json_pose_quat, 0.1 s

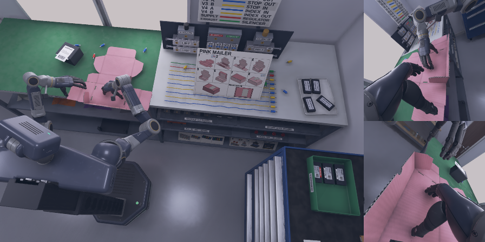R 533 -34 865, 2 2 -100, 19 98 3, 96, tips 15 -12 122, 21 106 124, 4 107 125, -13 107 121, -28 105 102. L 489 156 963, 6 -13 -99, -48 87 -14, 96, tips 16 12 123, 21 -106 124, 4 -107 125, -13 -107 121, -28 -105 102. Base. Camera -122 -560 2140, 38 5 -92, 11 -99 -1
{"right": {"position": [0.533, -0.034, 0.865], "rotation": [0.009, 0.098, 0.995, 0.013], "gripper": 0.096, "thumb": [0.015, -0.012, 0.122], "index": [0.021, 0.106, 0.124], "middle": [0.004, 0.107, 0.125], "ring": [-0.013, 0.107, 0.121], "little": [-0.028, 0.105, 0.102]}, "left": {"position": [0.489, 0.156, 0.963], "rotation": [0.015, -0.249, 0.966, -0.069], "gripper": 0.096, "thumb": [0.016, 0.012, 0.123], "index": [0.021, -0.106, 0.124], "middle": [0.004, -0.107, 0.125], "ring": [-0.013, -0.107, 0.121], "little": [-0.028, -0.105, 0.102]}, "base": [0.000, 0.000, 0.000]}

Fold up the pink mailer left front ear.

{"right": {"position": [0.531, -0.034, 0.852], "rotation": [0.001, 0.093, 0.996, 0.001], "gripper": 0.089, "thumb": [0.012, -0.006, 0.123], "index": [0.021, 0.107, 0.124], "middle": [0.005, 0.104, 0.127]}, "left": {"position": [0.490, 0.156, 0.962], "rotation": [0.014, -0.249, 0.966, -0.069], "thumb": [0.016, 0.012, 0.124], "index": [0.022, -0.107, 0.124]}}
